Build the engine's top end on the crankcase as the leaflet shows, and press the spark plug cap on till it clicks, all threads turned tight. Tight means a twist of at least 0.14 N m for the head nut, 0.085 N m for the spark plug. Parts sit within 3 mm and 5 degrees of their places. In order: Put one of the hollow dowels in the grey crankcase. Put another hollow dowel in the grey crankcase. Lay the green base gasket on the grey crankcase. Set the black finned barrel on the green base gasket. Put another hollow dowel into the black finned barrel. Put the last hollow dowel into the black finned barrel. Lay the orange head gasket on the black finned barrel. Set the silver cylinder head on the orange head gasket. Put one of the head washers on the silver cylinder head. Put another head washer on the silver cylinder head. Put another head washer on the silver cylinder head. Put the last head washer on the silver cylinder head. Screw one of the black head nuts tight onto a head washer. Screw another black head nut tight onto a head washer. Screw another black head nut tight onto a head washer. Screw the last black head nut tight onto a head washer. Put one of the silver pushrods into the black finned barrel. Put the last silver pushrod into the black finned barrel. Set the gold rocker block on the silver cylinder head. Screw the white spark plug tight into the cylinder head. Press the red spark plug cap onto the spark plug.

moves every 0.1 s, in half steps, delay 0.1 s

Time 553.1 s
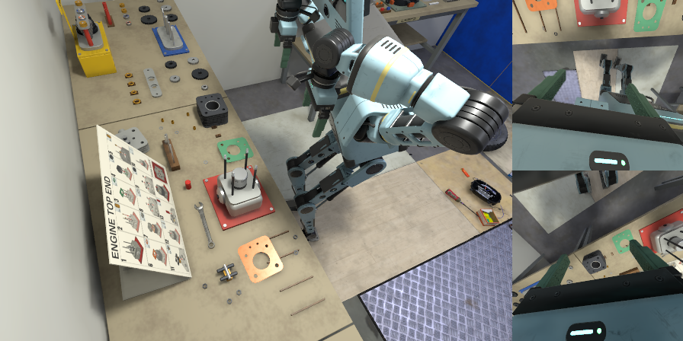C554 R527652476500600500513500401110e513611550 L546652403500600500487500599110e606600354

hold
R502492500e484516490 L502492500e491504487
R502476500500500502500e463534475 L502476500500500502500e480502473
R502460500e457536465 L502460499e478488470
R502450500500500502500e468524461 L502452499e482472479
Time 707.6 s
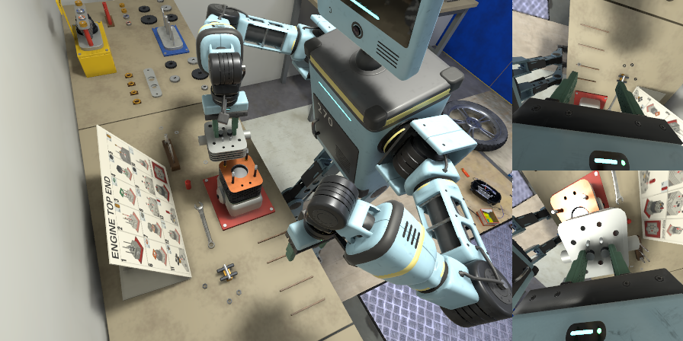C554 R488667397500600500405500468039e480626472 L537668315500600500408500460070e604638285

R502494499e500498498
R500494500500496500500e500498500
Re502494500
hold
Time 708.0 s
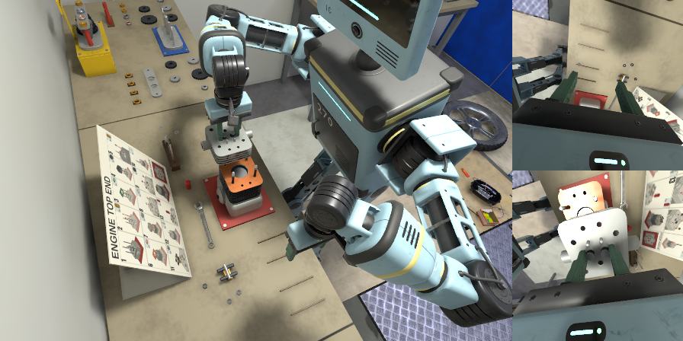C554 R488667397500600500409500460039e480626472 L537668315500600500408500460070e604638285

hold
hold
hold
hold
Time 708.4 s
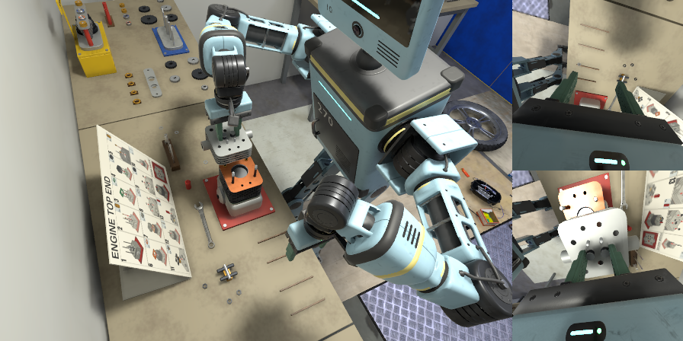C554 R488668397500600500408500460039e480626472 L537668315500600500408500460070e604638285

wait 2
R507492496
R513494489
R524496477
R532498469
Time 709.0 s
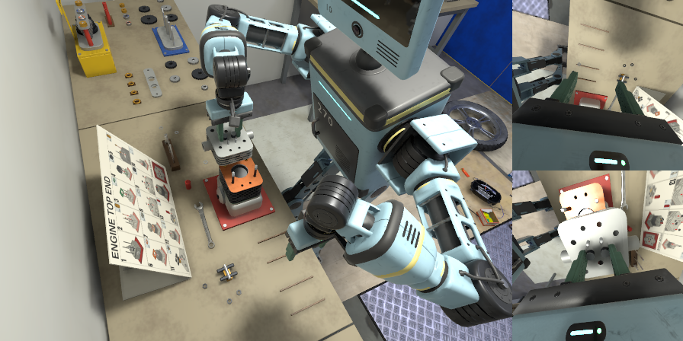C554 R490668395500600500408500460039e480626469 L537668315500600500408500460070e604638285

R540500464
R540504464
R527506474
R513506487
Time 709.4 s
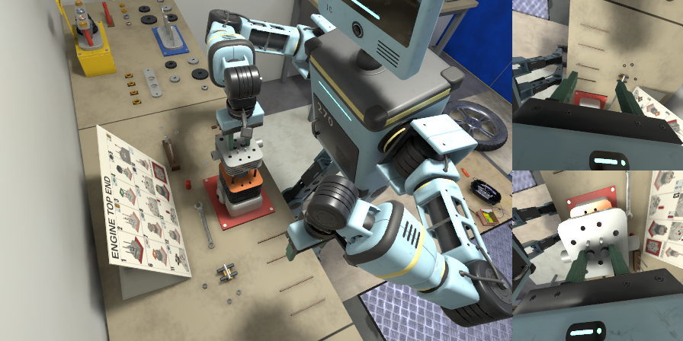C554 R498670388500600500408500460039e482627461 L537668315500600500408500460070e604638285

R505502497
hold
R502492500
hold
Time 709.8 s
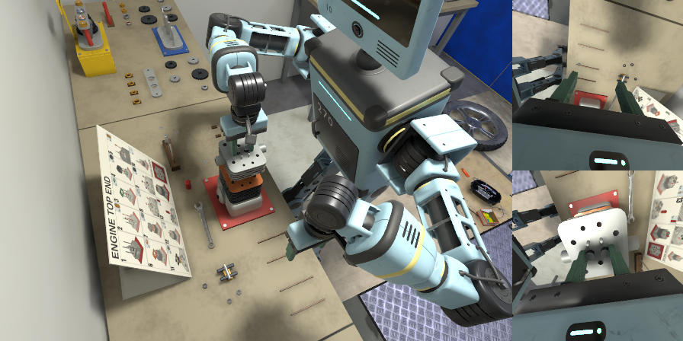C554 R499671387500600500408500460039e482627461 L537668315500600500408500460070e604638285

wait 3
R500496500
R500498500
R502502500
R502502500
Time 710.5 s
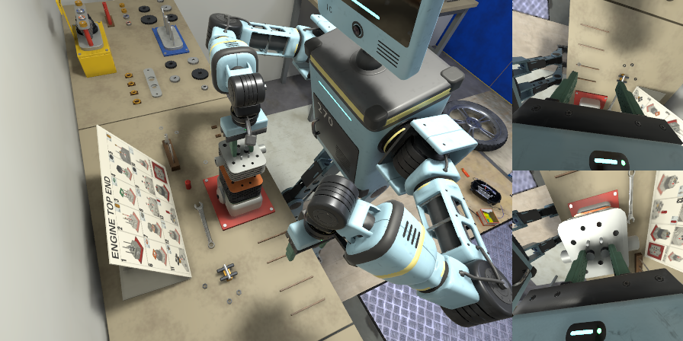C554 R499672386500600500408500460039e482628461 L537668315500600500408500460070e604638285

R500502500
R500502500
hold
hold
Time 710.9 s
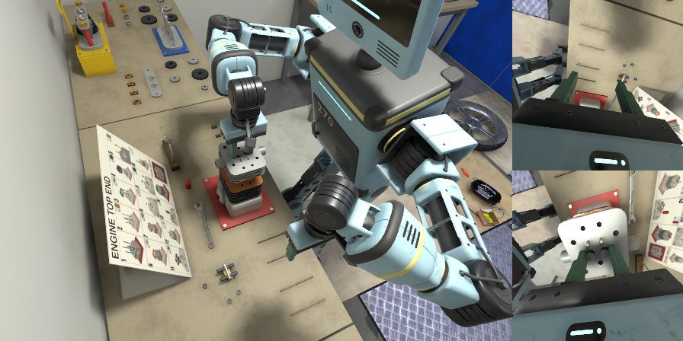C554 R499674386500600500408500460039e482629461 L537668315500600500408500460070e604638285

hold
hold
R500500500
R500512500
R502526500
